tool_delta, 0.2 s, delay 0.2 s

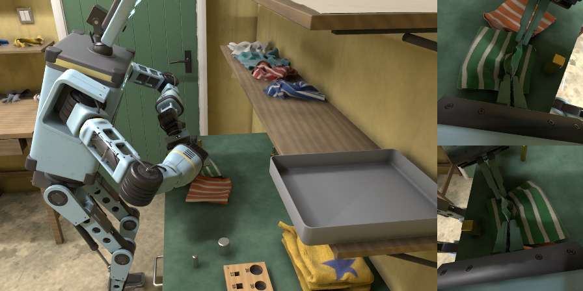R -101 750 1217, -10 69 71, 95 -14 27, 3. L -135 765 1304, 41 71 -57, -87 13 -47, 3. Base. Camera 1600, 0 47 88, 100 0 0

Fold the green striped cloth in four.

R499498498502500502515 L501502500499501499515 B500500500
